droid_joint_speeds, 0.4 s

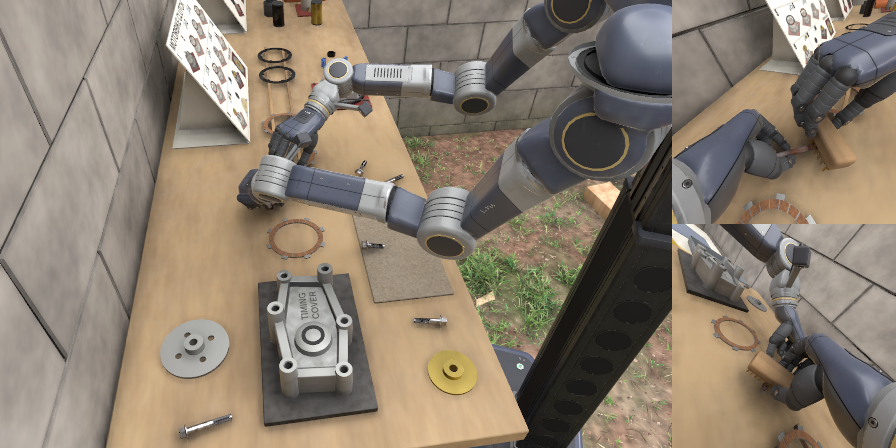R joints 29 38 -47 60 86 -63 -77, 575 -69 54, 15 39 -91, 31 85 42, 26, tips 15 24 124, 20 66 125, 5 65 125, -13 64 121, -27 62 110. L joints -24 36 26 57 22 -61 -19, 596 -12 15, -15 -43 -89, -94 34 0, 0, tips 16 -35 125, 16 -56 126, 6 -44 67, -10 -42 59, -22 -41 54. Torso joints 672. Base. Camera 239 748 718, 20 -70 -68, -96 -28 1

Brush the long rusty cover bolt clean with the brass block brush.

[-0.02, -0.02, 0.01, -0.06, 0.01, 0.02, -0.06, 0.89, 0.000, 0.000, 0.000, 0.000, 0.000, 0.000, 0.000, 0.000, 0.000, 0.000, 0.000, 0.000, 0.000, 0.000, 0.000, 0.00, 0.00, 0.00, 0.00, 0.00, 0.00, 0.00, 1.00, 0.002, -0.011, -0.005, 0.004, 0.010, -0.003, 0.000, 0.000, -0.005, 0.000, -0.002, -0.005, -0.001, 0.000, -0.005, 0.000, 0.000, 0.000, 0.000]
